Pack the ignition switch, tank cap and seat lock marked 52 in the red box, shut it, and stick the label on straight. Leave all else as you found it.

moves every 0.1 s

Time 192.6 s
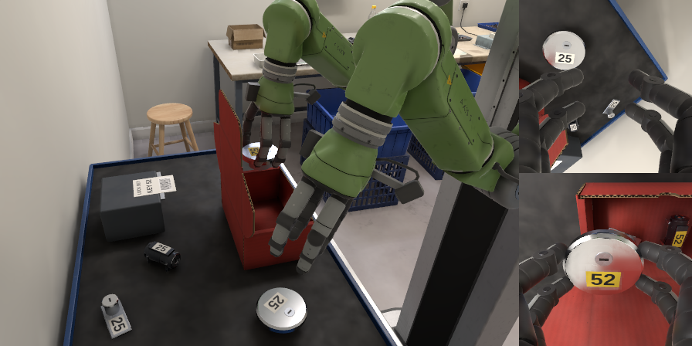C532 R502594419482598494530500405063t519458646i518538646m482538646r482459646e567569463 L514582339465592482458468415041t518529647i518471647m482471646r482529646e591573373

R521505460500502500500e501501485
R513503478
hold
R501498501
hold
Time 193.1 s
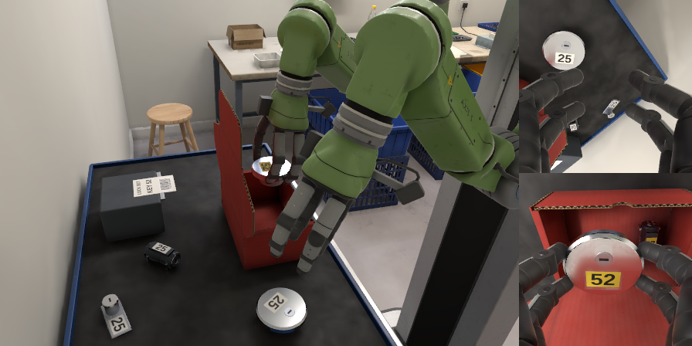C532 R507595408482598495528500404063t519458646i518538646m482538646r482459646e568569459 L514582339464592482458468415041t518529647i518471647m482471646r482529646e592573373

hold
hold
R500513500e502505503
R499528500
R498534500
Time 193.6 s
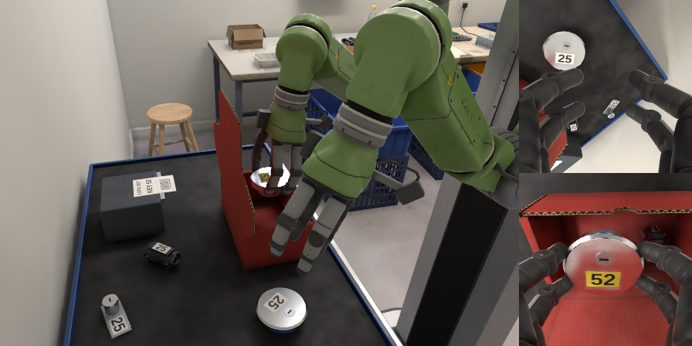C532 R507602407482598495528500404063t519458646i518538646m482538646r482459646e568572459 L514582339464592483458468415041t518529647i518471647m482471646r482529646e591573373

R497533500
R498532500
R499529500
R499522501
R500515501
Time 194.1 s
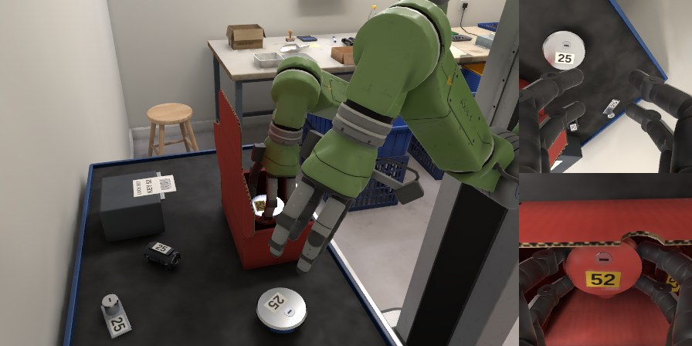C532 R505619407482598495528500404063t519458646i518538646m482538646r482459646e569581461 L514582339464592482458468415041t518529647i518471647m482471646r482529646e591573373

R500507501
R501502501i501475495m501475495r501526496
hold
hold
Rt499512499i501481497m501481497r501520498 L498492502498505499500t500496500i500503500m500502500r500498500
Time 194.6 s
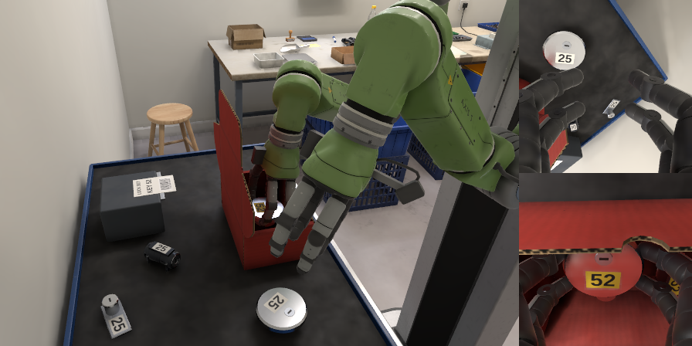C532 R505620407481598495528500404063t519458646i518538646m482538646r482458646e570582461 L514582339464592482458468415041t518529647i518471647m482471646r482529646e591573373

Rt500504500i500494500m500493500r500507500 L496484505497510498500t500494500i500505500m500505500r500495500
R501500501t500499500i500501500m500501500r500499500 L495480507497512498500t500494500i500505500
R501499501t500499500i500501500m500501500r500499500 L495479509497513498500t500494500i500505500m500505500r500495500
R501498501t500498500i500501500m500501500r500499500 L493478512496513498500t500494500i500505500m500504500r500495500
R501496501t500498500i500502500m500502500r500498500 L491479515496513498500t500494500i500505500m500504500r500495500
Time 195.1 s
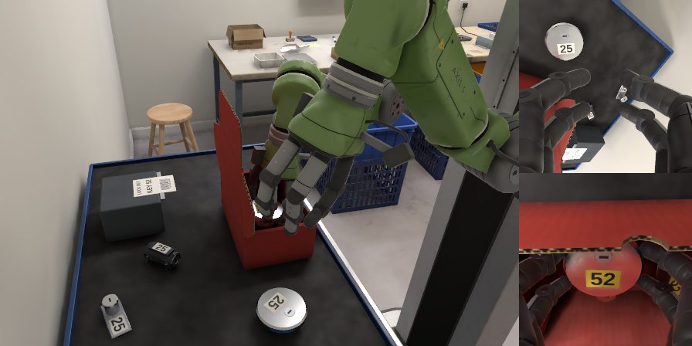C532 R505619407482598495528500404069t519455647i518540647m482540646r482456646e569582461 L510571344464592485438464430024t518518647i518479647m482478646r482522646e587565373

R502489501t500495500i500507500m500507500r500495500 L490480519497512499500t500494500i500505500m500504500r500495500
R503480502i500508500m500508500r500494500 L490483522498510500500t500494500i500505500m500504500r500495500
R504468502t500498500m500506500r500497500 L490485525498509500500t500494500i500505500m500504500r500495500
R504459503 L490487526498508500500t500494500i500505500m500504500r500495500
R502452509499496500500t499501500r500501500 L489488526498507501500t500494500i500505500m500504500r500495500
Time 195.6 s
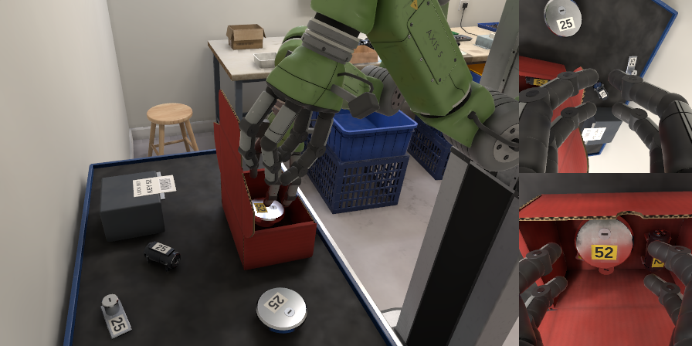C532 R506604408482598494529500404080t519452647i518548647m482548646r482451647e569576460 L504563356463592487426462444007t518509647i518486647m482484646r482514646e582558376

R499453518499491499500 L489490526498507501500t500494500i500505500m500504500r500495500
R490466535497482498500 L490490527498507500500i500505500m500504500r500495500
R482483550495474498500 L491491528498507500500i500505500m500505500r500495500
R477492554494469499500e495496520 L491491528498506500500i500505500m500505500r500495500
R476495549494467500500e488498515 L491491528498506500500i500506499m500505500r500495500
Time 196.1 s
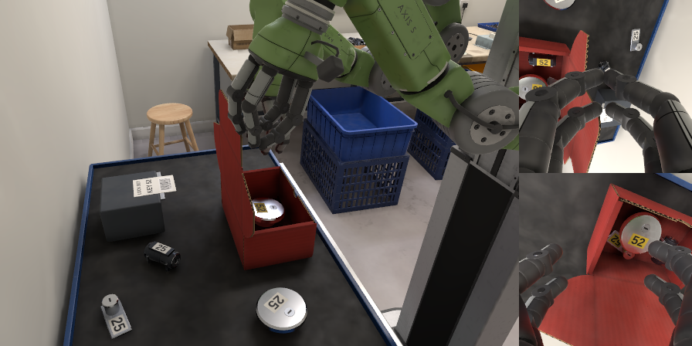C532 R500591427488597481562492422080t518452647i518548647m482548646r482452647e568568468 L498559369461591488420460454000t518505647i518491647m482490646r482508647e578555380

R475495540494467502500e482495512 L492492528498507500500i500505499m500505500r500496500
R475495531494467504500 L492492527498507500500m500505500
R475496521494467506500 L493493526498506500500t500496498i500505498m500503498r500496498
R476496514493467508500 L495493525498506500500i500506498m500503498
R476495510493468509500 L496493525498506499500m500503498r500495498
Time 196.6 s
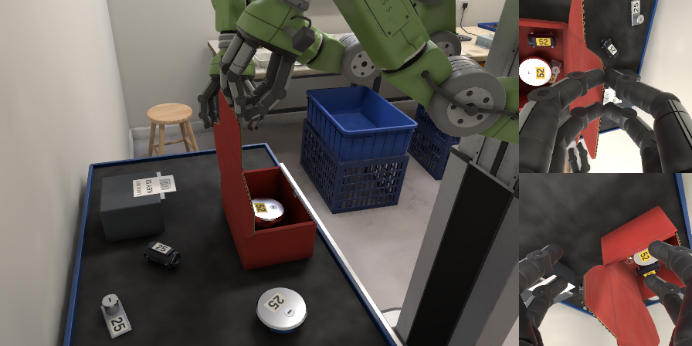C532 R486589442499593464596491475080t518452647i518548647m482548646r482452647e557562474 L494555384461591488415459466000t518505647i518492647m482492646r482505647e574551386

R476496507493469510500 L496493523498505499500t500496498i500507497m500505498r500495498
R476496504492469511500 L496494520498505500500
R478496503492471511500 L497496517498504500500i500507497
R487497501495482507500 L499498509
L501498502500501500500i500506497
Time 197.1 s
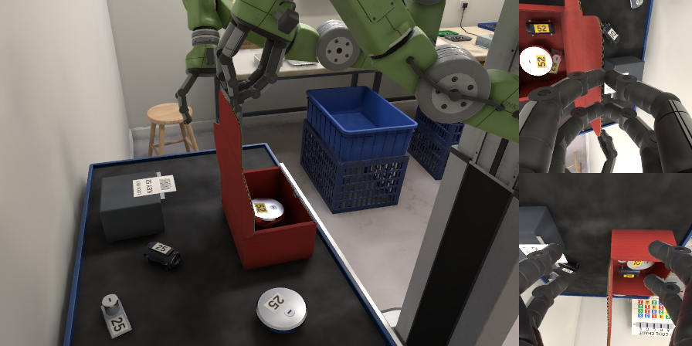C532 R474587445506588453596507526080t518452647i518548647m482548646r482452647e544556476 L491553394461591488413459474000t518505647i518493647m482492646r482505647e572548391

hold
Lt500496498
R502499499500500501500
Lt500497498
L501500499
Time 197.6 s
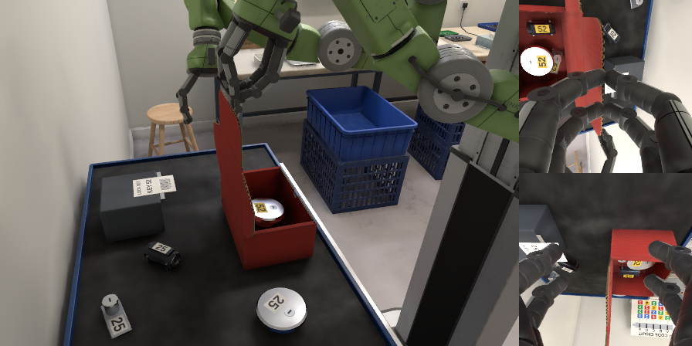C532 R474587444505588453596508526080t518452647i518548647m482548646r482452647e544556476 L492552394461591488412459474000t518505647i518493647m482492646r482505647e572548391

L502500499i500505498
Lm500504498
hold
Lt500497498
R502499499
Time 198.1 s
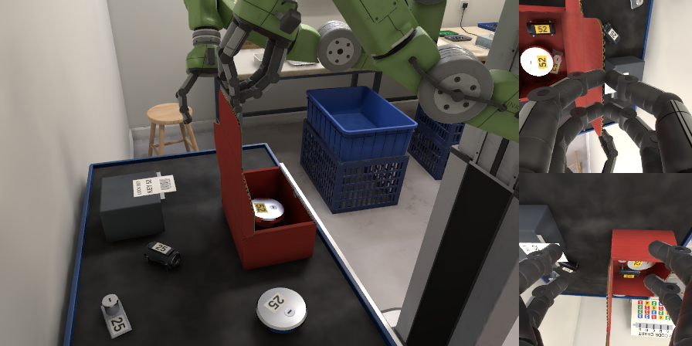C532 R474587444505588453596508526080t518452647i518548647m482548646r482452647e545556476 L492552394461591488412459474000t518506646i518493647m482492646r482505647e572548391

Rt500505500i500495500m500494500r500506500 L500504499
Rt500511500i500490500m500489500r500511500 L498512498
Rt500510500i500489500m500488500r500512500 L497515498i500504498r500496498
Rt500510500i500489500m500488500r500512500 L498511499
Rt500511500i500488500m500488500r500512500 L501506499
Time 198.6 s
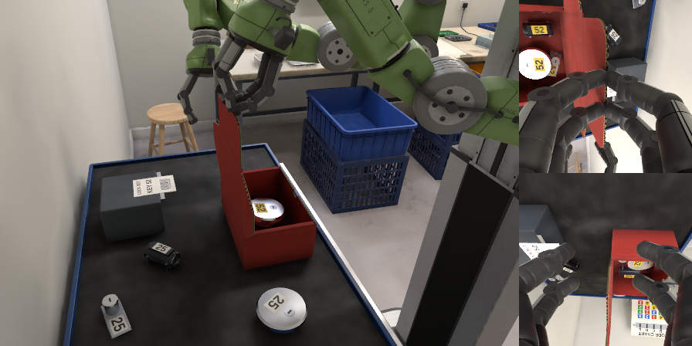C532 R474587444505588453596508526054t518466647i518535647m482534647r482466647e544556476 L490557393461591488413459474000t518505646i518494646m482492646r482505646e571552391

Rt500512500i500488500m500488500r500512500 L506504501t500494498i500507497m500508497r500492497
Rt500503499i500495499m500495499r500505499 L510505502500500501500t500493498
Rt500511497i500483496m500484496r500516496 L514507503499500502500i500508497
Rt500503500i500496500m500497500r500503500 L518510505499500503500
Rt500507499i500490498m500491498r500509498 L521513506498500504500t500493497
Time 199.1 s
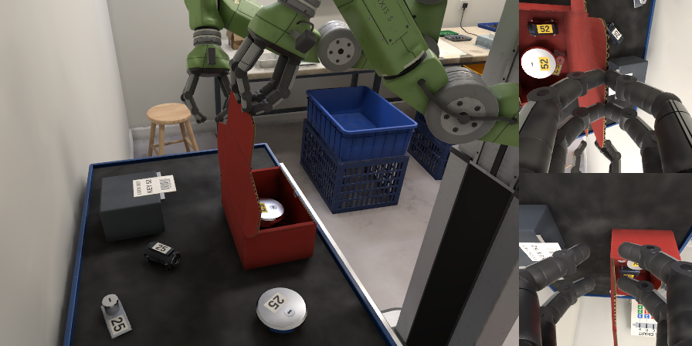C532 R474587445505588453596508526025t518478645i518520645m482519645r482481645e544556476 L496558395456589488415454474000t518504646i518493647m482494646r482505646e577556391

Rt500498501i500504501m500504502r500496502 L523519506498500505500i500510496r500492497
L523525506497500506500
L520532506497500506500t500493498i500510496r500492497e531535499
Ri500502501 L515533504497500507500
Rm500501500 L510531502497500507500
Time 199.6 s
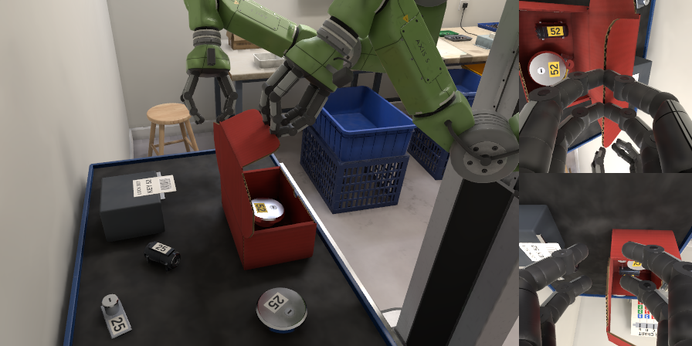C532 R474587444505588453596508526030t518477646i518523646m482523646r482477647e544557476 L507569398444581484422442477000t518502646i518494647m482494646r482504646e592574391

Re500498500 L505531501498500507500e525527494
L502524500498500505500
L501512499
hold
hold
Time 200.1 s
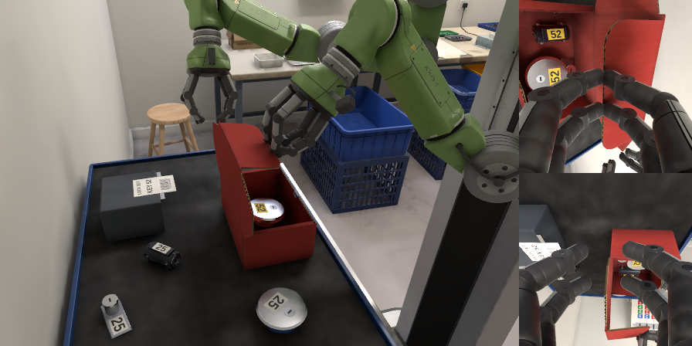C532 R474587444505588453596508526031t518477646i518524647m482523646r482477647e544556476 L508578398438576481427436479000t518503647i518492648m482493646r482505646e599582389

hold
Lt500496497i500510495m500507497r500493497
Lt500495497i500511495m500508497r500492497
R502500499 Lt500493496i500514493m500510495r500489495
Lt500491496i500515493m500512494r500488494
Lt500490495i500516492m500513493r500486493
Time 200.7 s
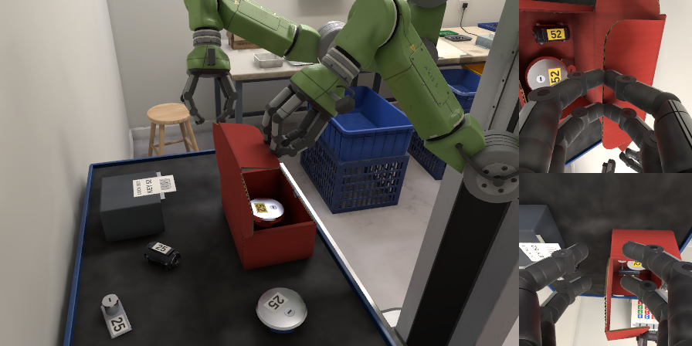C532 R474587444505588453596508526031t518477646i518524647m482523646r482477647e544557476 L507578398438577482426436479000t518504646i518493647m482493646r482504646e599582389

R501499499 Lt500489495i500517492m500514493r500485493
Lt500489494i500519490m500515492r500484492
Rt500502500i500497500m500498500r500503500 L503499498t500489494m500516492
Rt500504500i500495500m500495500r500505500 L510494492t500494496i500513493m500510495r500490495
Ri500495500r500505500 L517489483t500504499i500501498m500499499r500502499
Rt500504500i500495500m500495500r500505500 L519489466t500512501i500491500m500491501r500511501
